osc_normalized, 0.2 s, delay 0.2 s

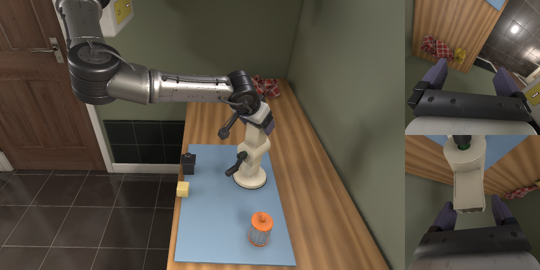R 567 -437 241, 42 38 -82, -71 70 -4, 72. L 495 2 560, -2 -15 -99, -96 -28 7, 94. Camera 412 -1063 679, -1 79 -61, 100 2 0

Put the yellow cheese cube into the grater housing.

[-0.286, -0.003, -0.003, -0.329, -0.118, 0.329, -0.53, 0.000, 0.000, 0.000, 0.000, 0.000, 0.000, -1.00]
